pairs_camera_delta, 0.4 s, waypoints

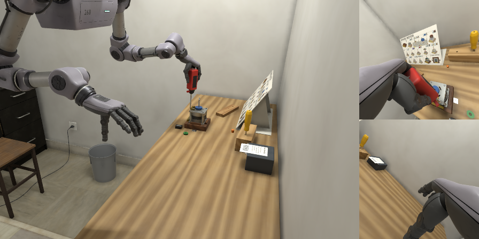R -174 44 794, 28 93 22, 94 -21 -28, 96, tips 15 -12 123, 26 105 124, 5 106 125, -16 106 122, -40 102 103. L 67 -209 1404, -2 93 37, -89 15 -43, 34, tips 22 -18 124, 22 -69 125, 5 -66 124, -12 -43 56, -28 -40 51. Base. Camera 658, 3 -91 -41

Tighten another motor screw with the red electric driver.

R: position x=+0 y=+0 z=+0 | L: position x=+2 y=+2 z=+3 rotation rx=+0.2 ry=+0.6 rz=-1.3 grip=-15 thumb thumb_x=+5 thumb_y=-62 thumb_z=-36 index index_x=-2 index_y=+30 index_z=-13 middle middle_x=+0 middle_y=+27 middle_z=-16 ring ring_x=+0 ring_y=+1 ring_z=+0 little little_x=+0 little_y=+0 little_z=+0 | base forward=+0 left=+0 turn_left=+0.0
